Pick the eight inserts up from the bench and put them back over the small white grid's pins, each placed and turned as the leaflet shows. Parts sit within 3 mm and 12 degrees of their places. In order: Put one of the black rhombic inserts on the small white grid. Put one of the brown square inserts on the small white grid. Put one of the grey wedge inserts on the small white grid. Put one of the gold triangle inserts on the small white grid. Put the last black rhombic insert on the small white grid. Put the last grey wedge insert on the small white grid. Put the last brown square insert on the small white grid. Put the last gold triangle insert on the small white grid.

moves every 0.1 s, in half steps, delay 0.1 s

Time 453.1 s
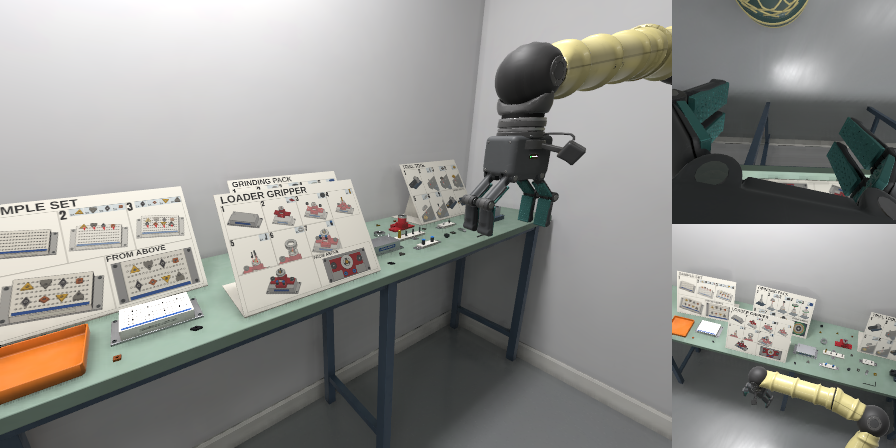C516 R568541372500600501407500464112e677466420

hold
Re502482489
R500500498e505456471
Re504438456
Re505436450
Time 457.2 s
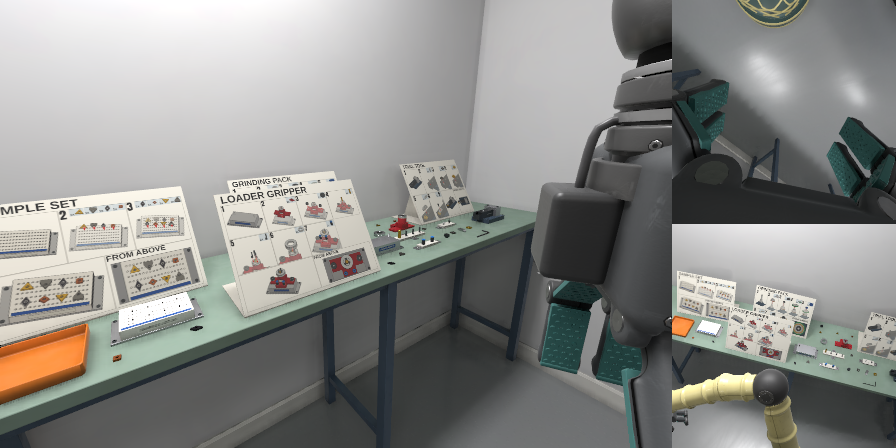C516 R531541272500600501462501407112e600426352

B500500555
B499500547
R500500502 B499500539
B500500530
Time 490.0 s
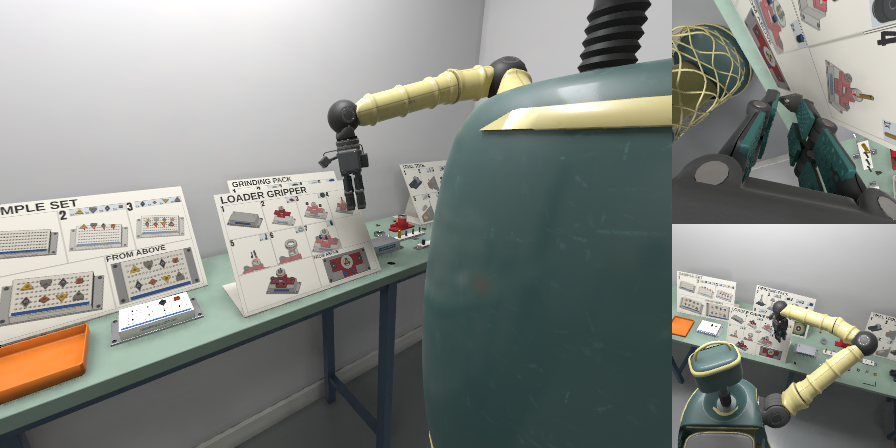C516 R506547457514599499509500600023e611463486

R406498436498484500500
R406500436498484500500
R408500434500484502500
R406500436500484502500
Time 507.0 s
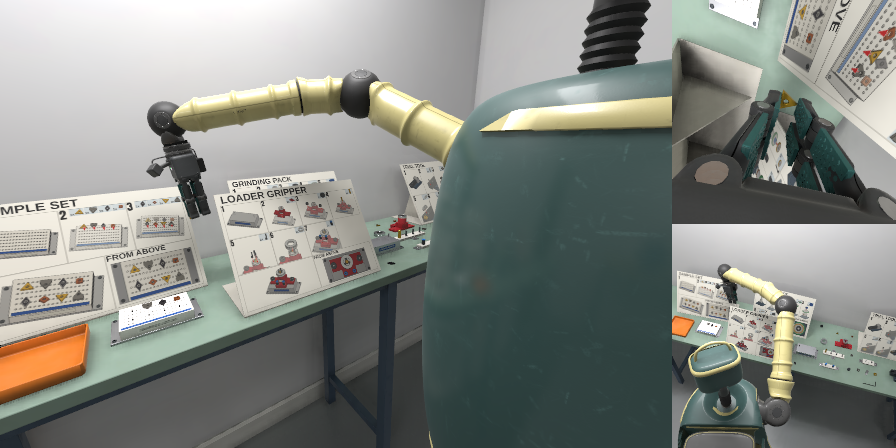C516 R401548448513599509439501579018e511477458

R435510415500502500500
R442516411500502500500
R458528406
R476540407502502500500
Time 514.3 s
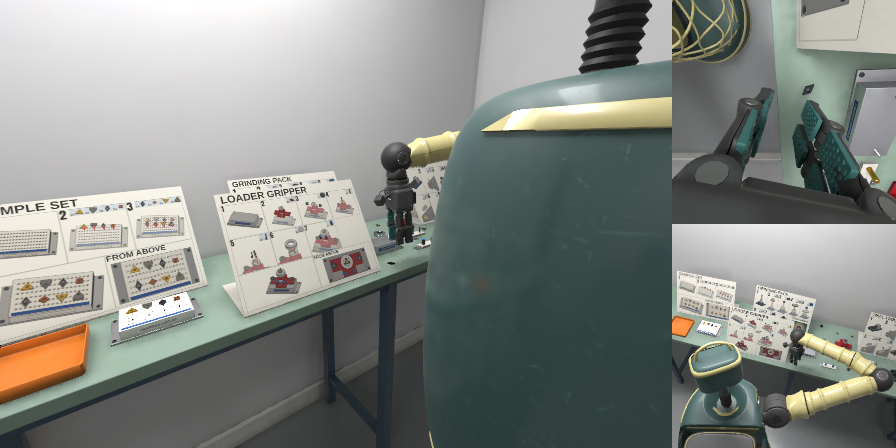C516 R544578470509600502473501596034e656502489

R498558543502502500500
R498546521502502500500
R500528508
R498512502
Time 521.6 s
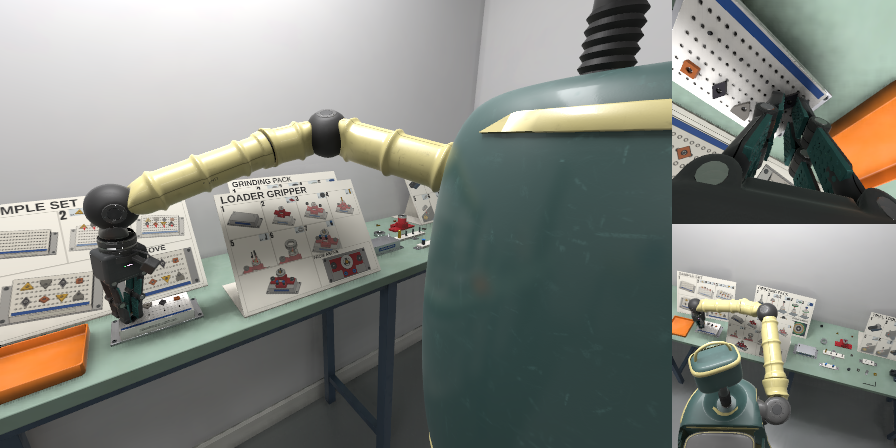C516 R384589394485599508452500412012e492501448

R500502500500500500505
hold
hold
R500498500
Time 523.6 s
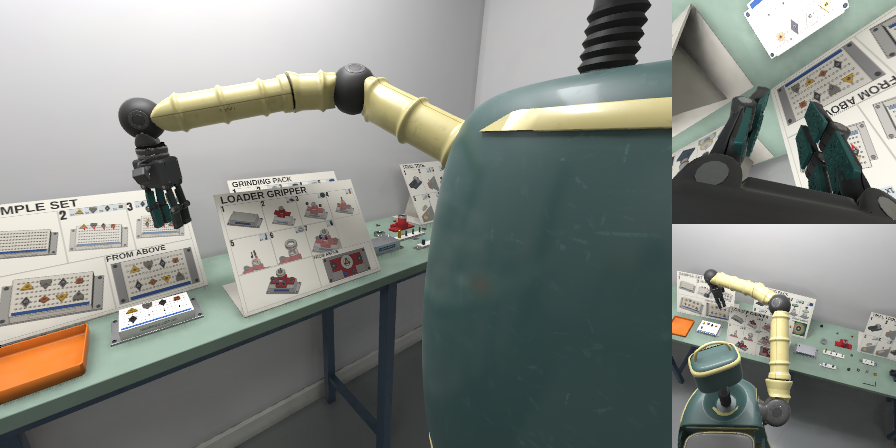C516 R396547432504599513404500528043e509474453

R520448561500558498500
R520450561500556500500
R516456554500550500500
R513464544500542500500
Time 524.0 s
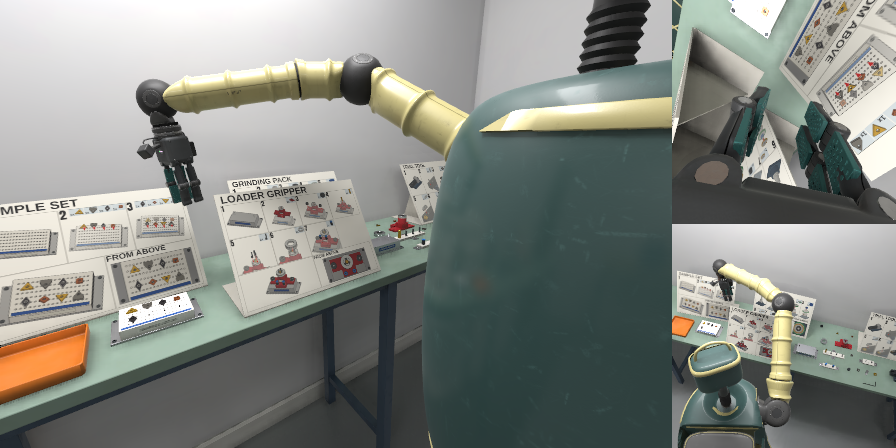C516 R401534447509599509429500570043e515468455

R508476529500530500500
R506484519500518500500
R504492509500508500500
hold
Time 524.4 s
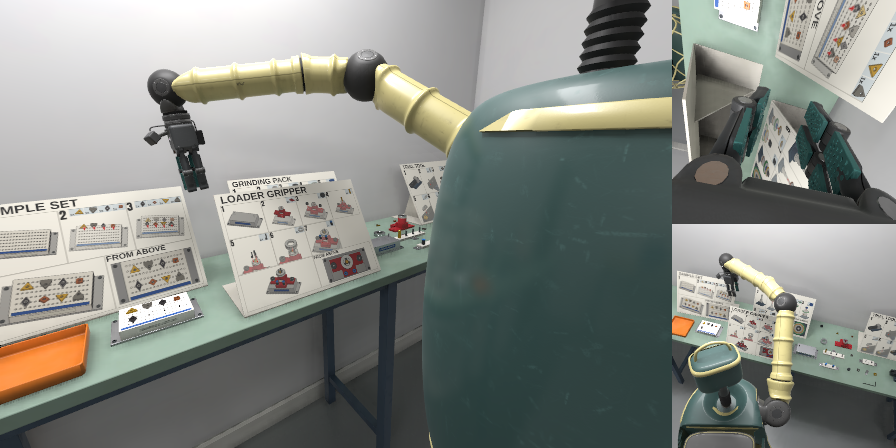C516 R403530453510599507443500582043e517467455

hold
hold
B500500498
B500500491
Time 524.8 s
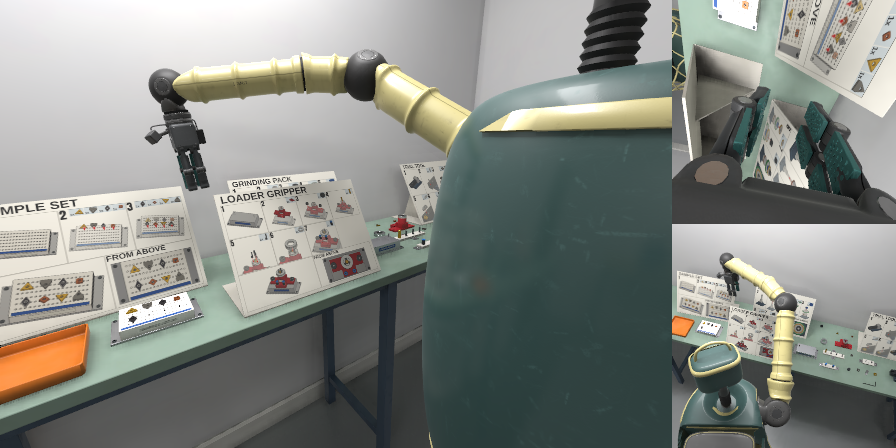C516 R403529453510599507444500583043e517467455

B500500480
R502498502 B500500469
R505498503 B500500460
B500500451
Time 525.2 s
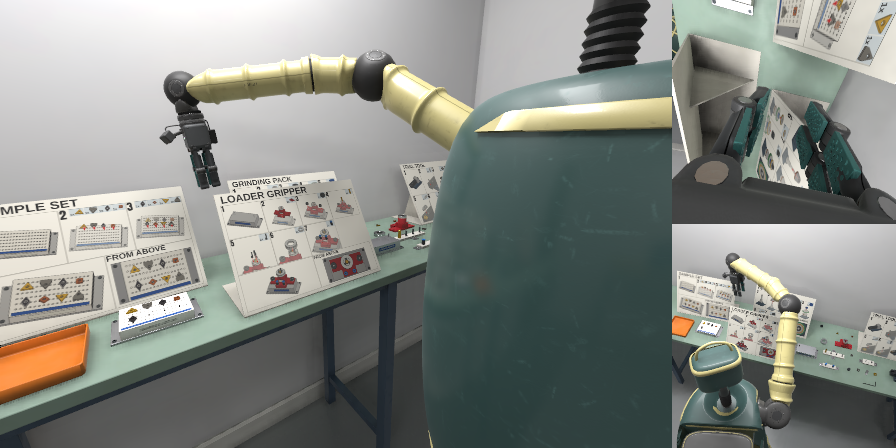C516 R410529463511599506449500586043e524467458

B500500443
R502500502 B500500436
R502500502500502500500 B500500429
B500500425
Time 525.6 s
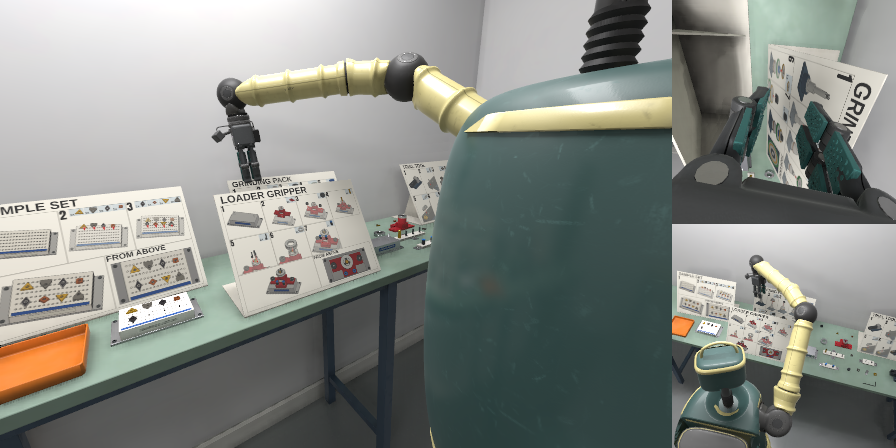C516 R441530492512599504467500594043e555467466

R502498500 B500500422
B500500420
B500500420
B500500421
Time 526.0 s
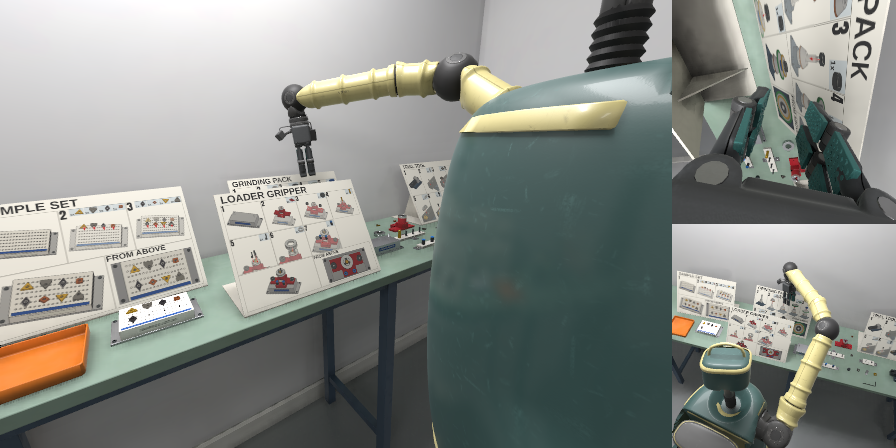C516 R484529518513599501491500600043e590467466

B500500424
B500500427
B500500432
R498500498 B500500440
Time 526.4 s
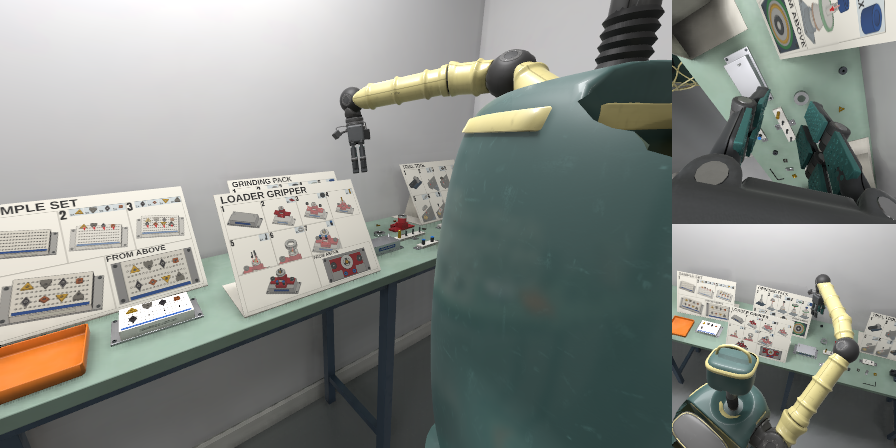C516 R525529532512599498511500599043e614467461

B500500447
R496500499 B500500456
B500500465
R496498499 B500500475
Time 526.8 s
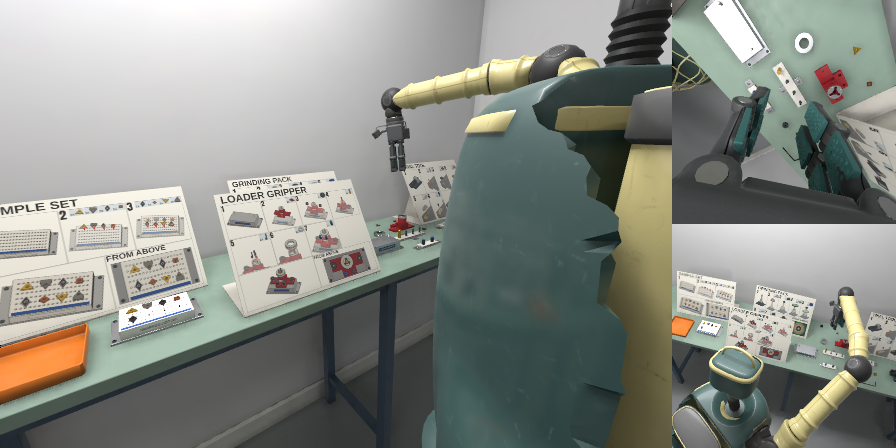C516 R562529537512599496528500596043e638467451

R496498499500498498500 B500500485
R494500499
hold
hold
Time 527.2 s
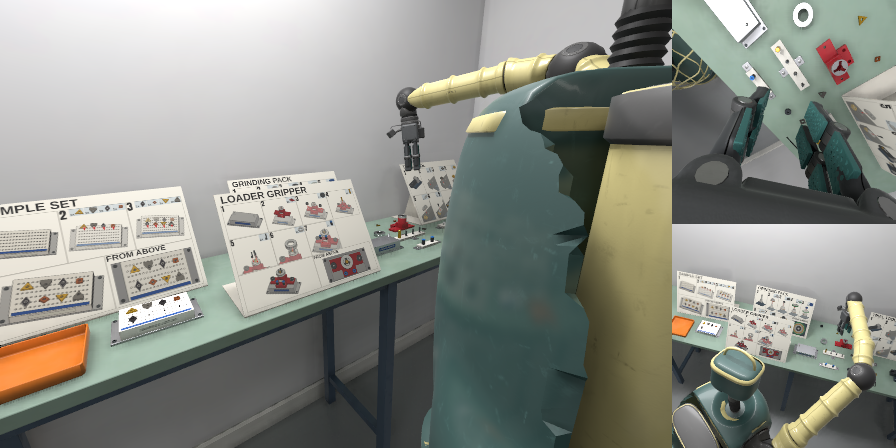C516 R569529537512599496531500595043e641467450

hold
R507514507500500500503
R517532515
R530554529500502502500
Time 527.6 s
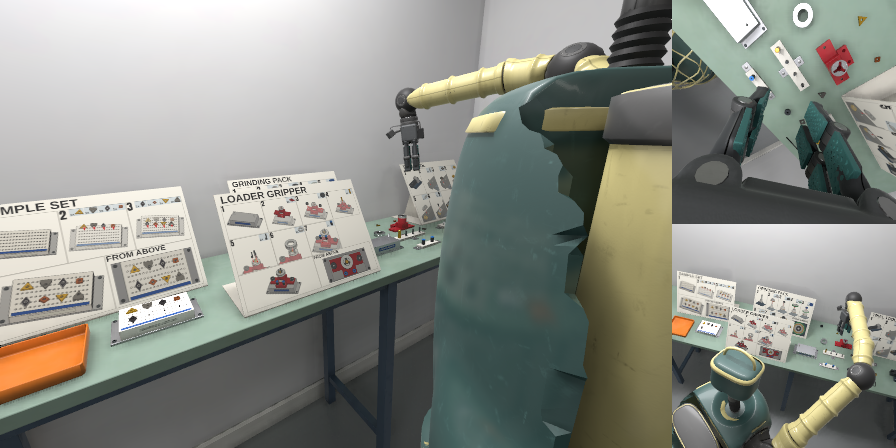C516 R570530538512599496531500595043e641467450

R540570537
R544580540
R545584542
R545584542502502502500
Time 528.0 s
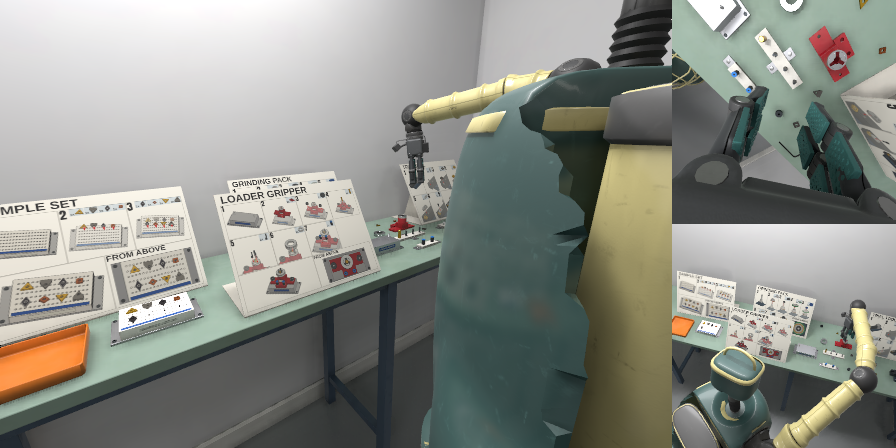C516 R578545545511599496531501595046e645476454

R546584540
R546586538502502502500
R542586537
R537586536500502500500
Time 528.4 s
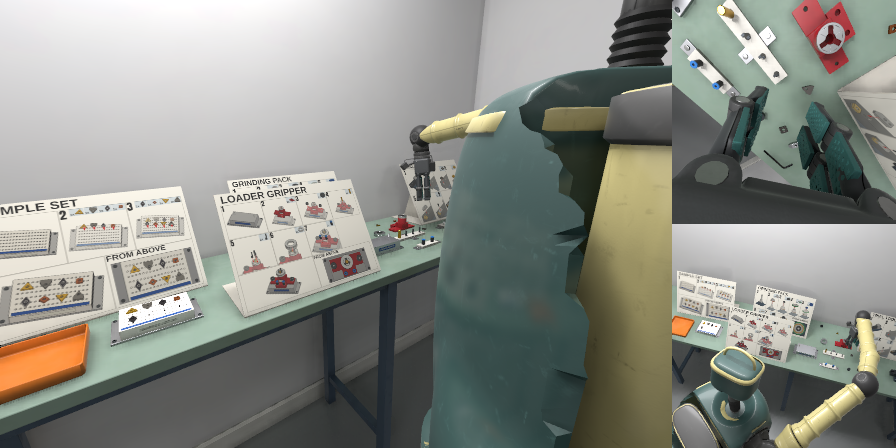C516 R588563554510599496533500595046e648487459

R535584534502502502500
R527576525502502502500e502540512
R519562517
R510542508
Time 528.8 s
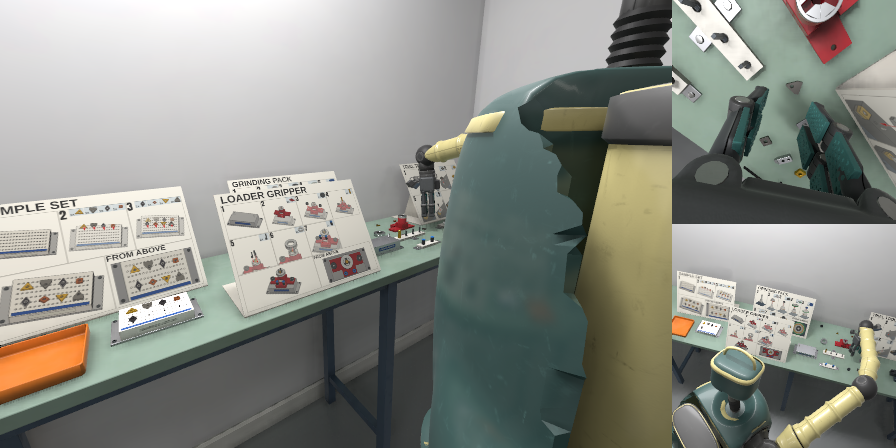C516 R596583562509599496534501594046e649500463

R503528504
R500512500
hold
hold
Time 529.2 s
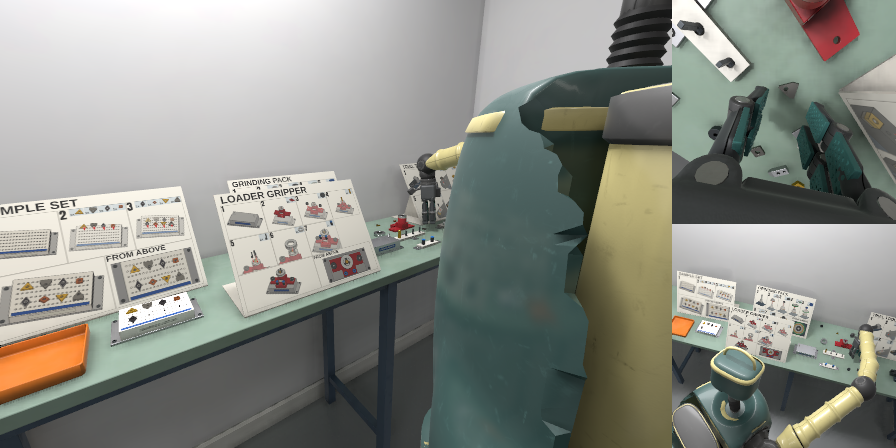C516 R597588562509599496534500594046e649502463

hold
R498516500500498500494
R496534499500494500500
R496538499
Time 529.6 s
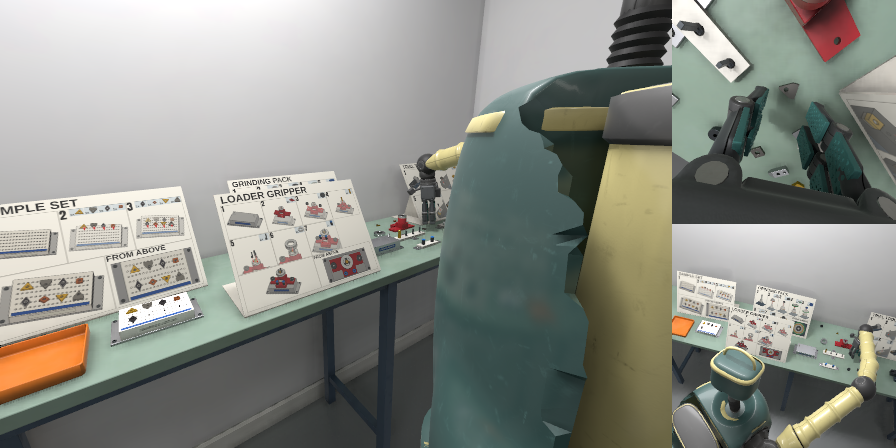C516 R597589562509600497533500594042e649503464

R498526500
R500516500
R500512498500500500479
hold
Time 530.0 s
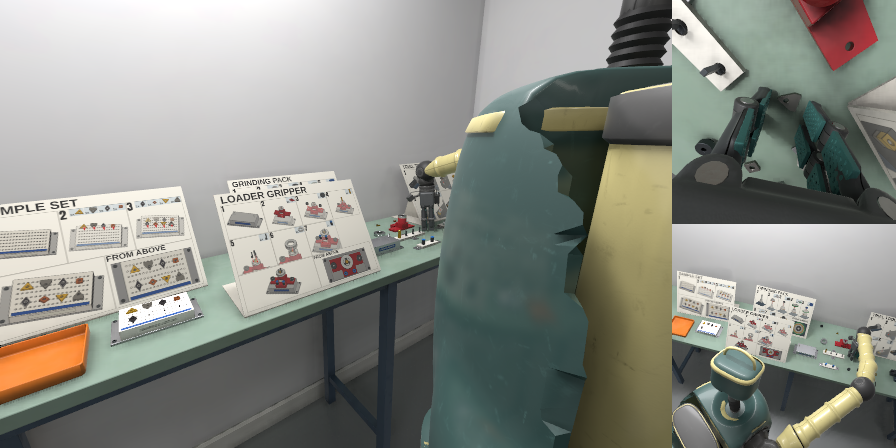C516 R596596562510599497531500595040e649506465

hold
hold
R498502498
R498486498500502500500
R493462495500508500500
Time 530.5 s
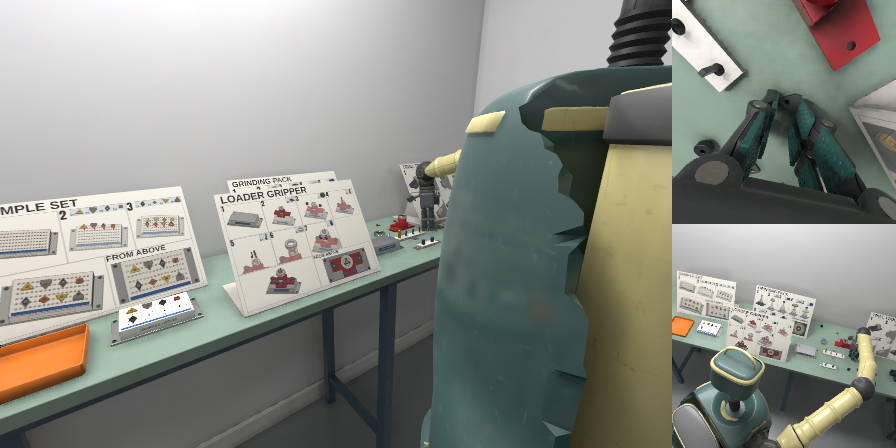C516 R596596562509600497531500595023e649506465

R481430485500526500500
R467412476500546500500
R451410467498554498500
R439420459498556498500
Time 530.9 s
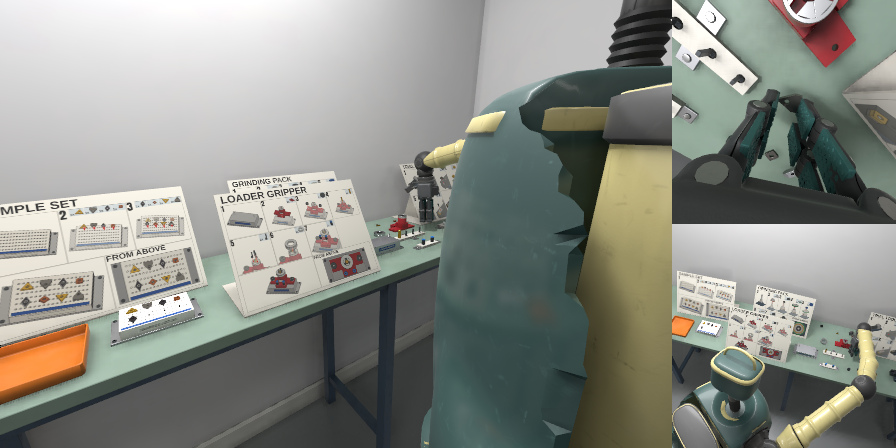C516 R592583560508600496549499587023e648498463

R430428454498556500500
R427434449498556500500e468442482
R423440447498556500500
R420444446498556500500
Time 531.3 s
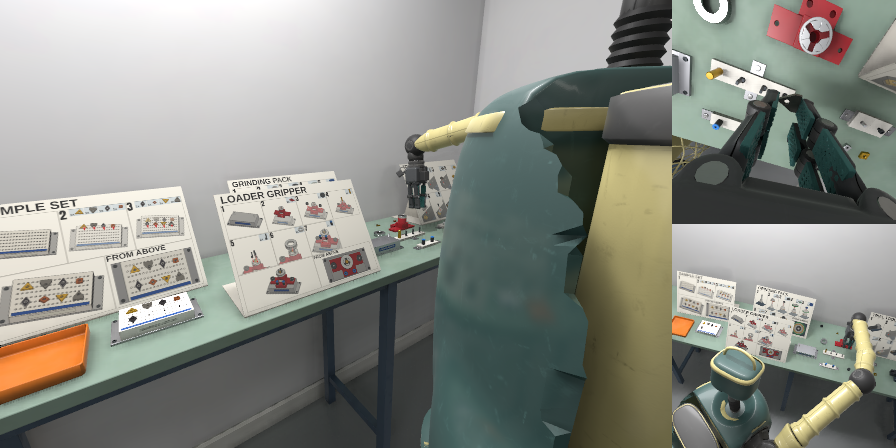C516 R576566548506599492584500555023e640483458

R420446446498556500500
R420446446498556500500
R420446446500556500500
R422450446500554500500
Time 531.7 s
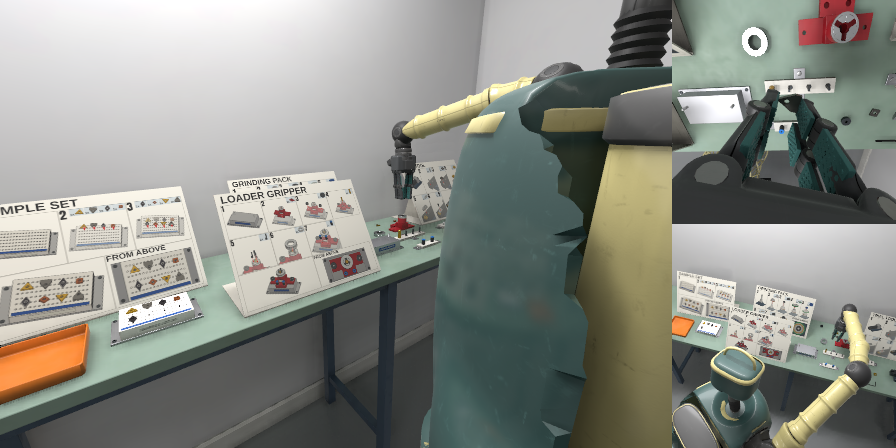C516 R558554537502599490599500515023e633472453

R435456455498546500500
R446466463498538500500
R461476475498528500500
R474484482498518500500
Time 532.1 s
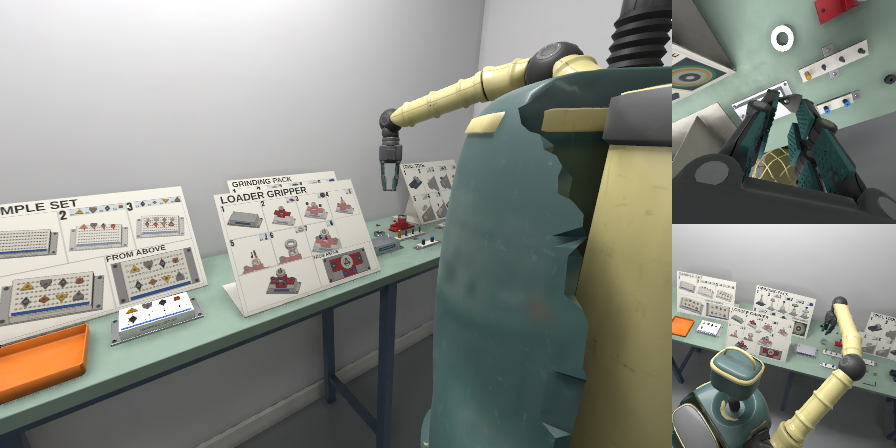C516 R546546529499599490599500485023e628466449

R488492492500508500500
hold
hold
R498500500
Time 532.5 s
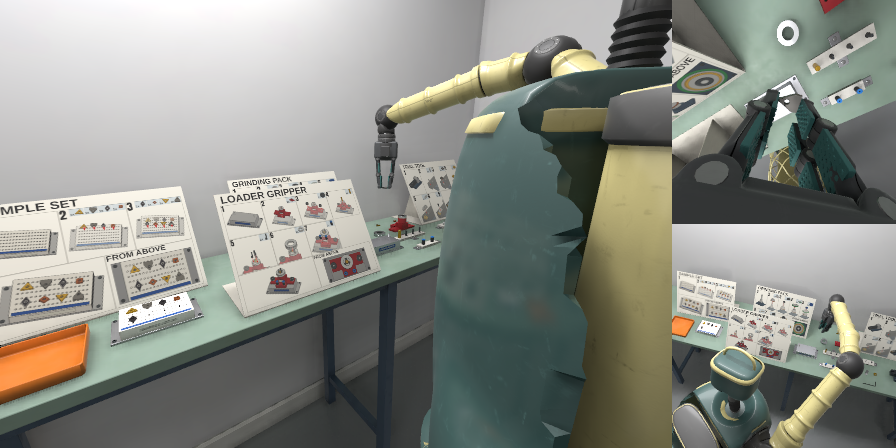C516 R542544526498599490597500477023e626464448

B500500506
B500500517
B500500530
R496500499e493494497 B500500542
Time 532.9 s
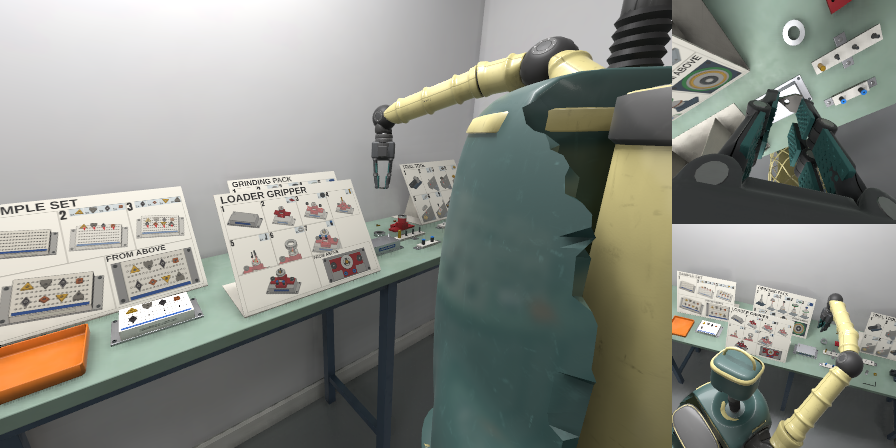C516 R538544526498599490598500480023e623464449

R493500497 B500500553
B500500562
B500500569
B500500574
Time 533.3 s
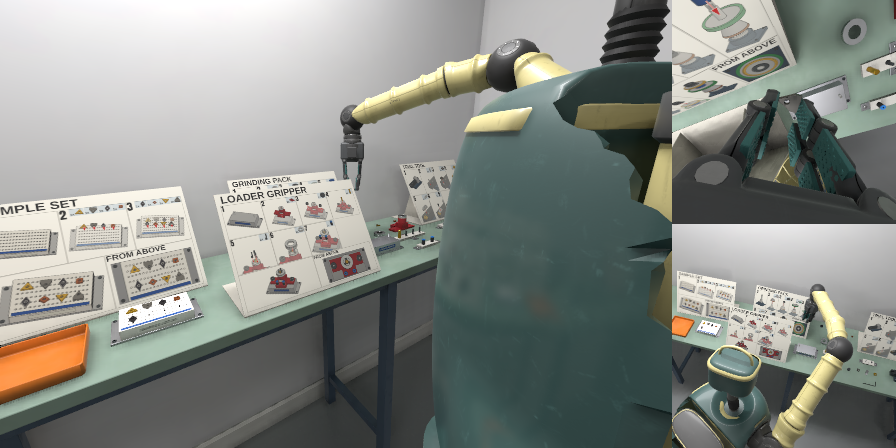C516 R502544516500599490600500497023e595463456

R498498498 B500500577
B500500577
B500500575
B500500570
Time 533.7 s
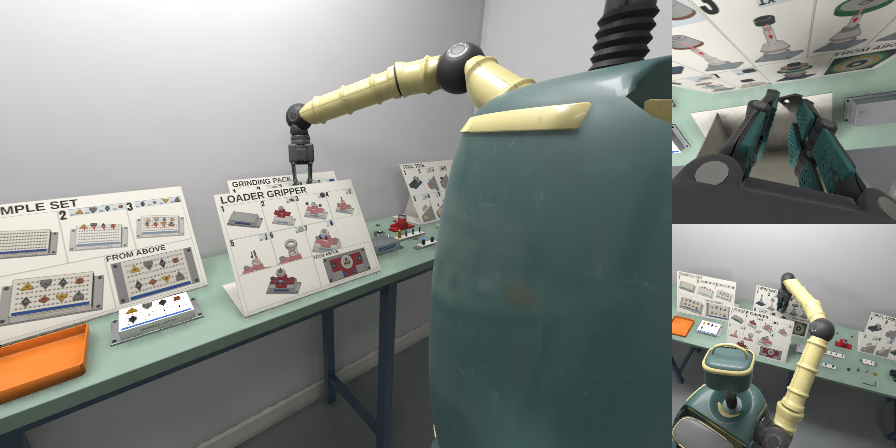C516 R465544498502599490598500517023e572463458

B500500564
R502500502 B500500556
B500500547
B500500535
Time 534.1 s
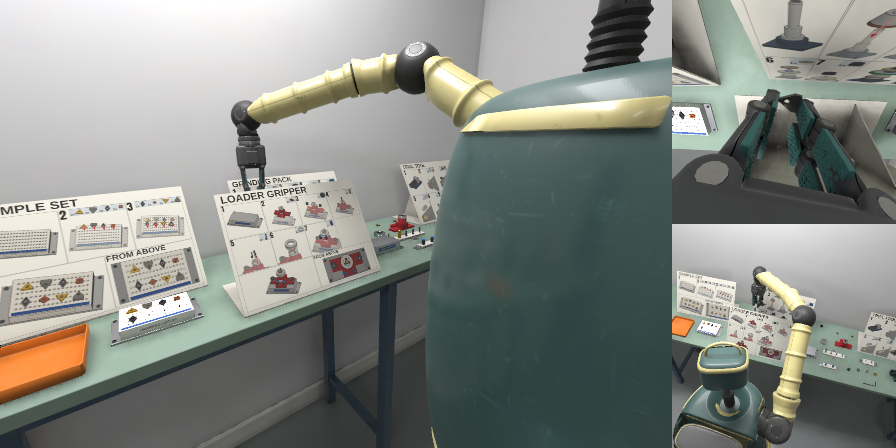C516 R430544471504599491593499538023e541463454

R504498501 B500500523
B500500510
R505498503
hold
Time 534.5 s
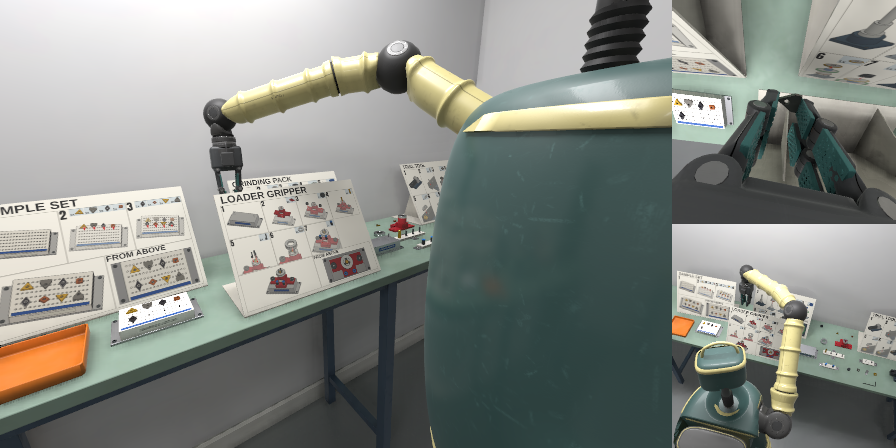C516 R423544463505599491590500543023e536463453

hold
hold
R482500491500508500500e488516502
R464502482500518500500e474528501
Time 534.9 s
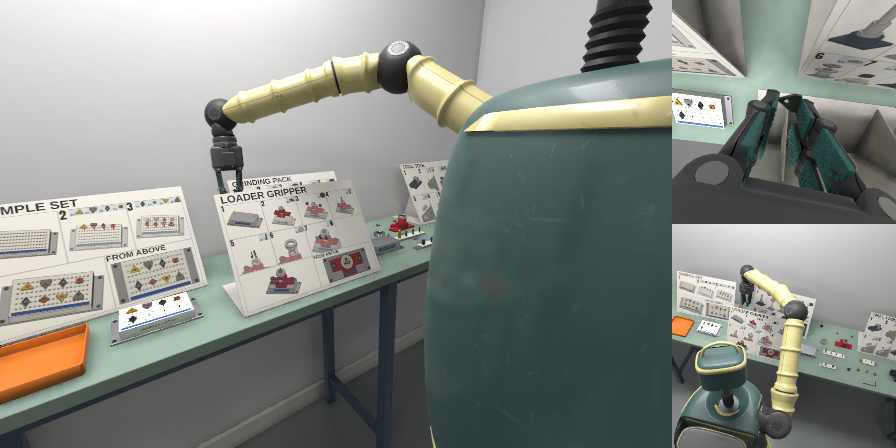C516 R423544463505599491590500543023e537463453

R444506462500530500500e458528484
R433506439500540500500e451530477
R440504418500544500500e454522472
R450506410500546500500e465516476
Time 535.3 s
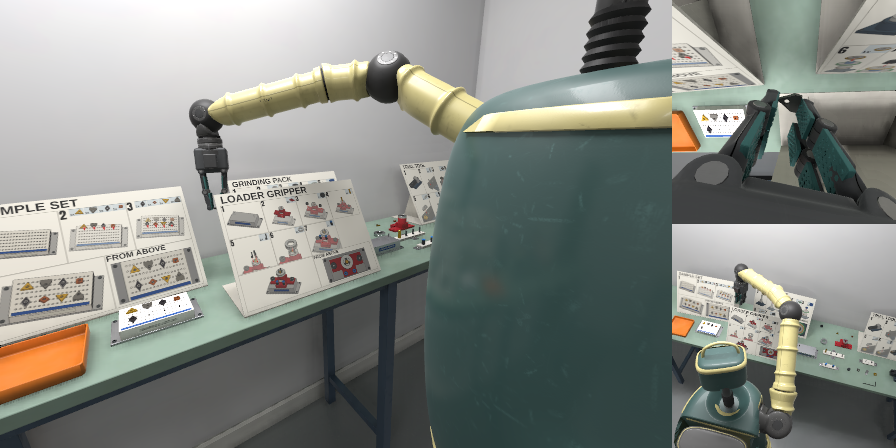C516 R412545456503599490597500523023e528469451

R465508403500546500500e475504476
R475512399500546500500e482500479
R484516395500546500500e485492476
R491524400500546500500e490494481
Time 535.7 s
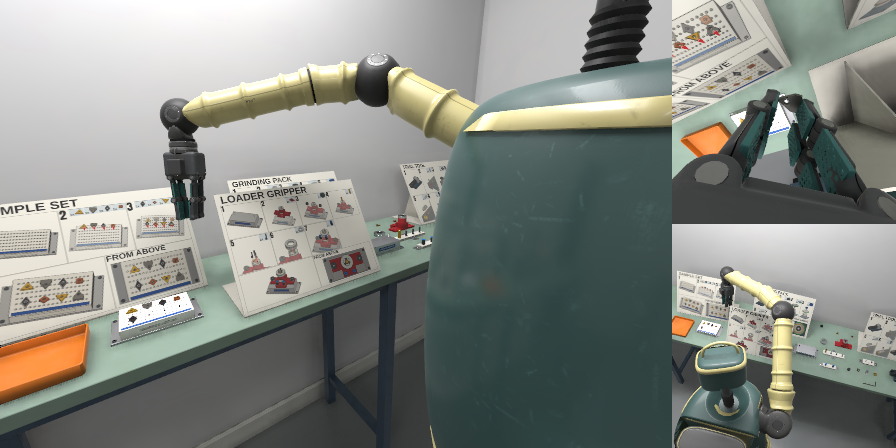C516 R403547435499599490599500488023e522471445

R498538405498548500500e491498487
R504558414498548500500e488496482
R505574432498546500500
R506584444500546500500
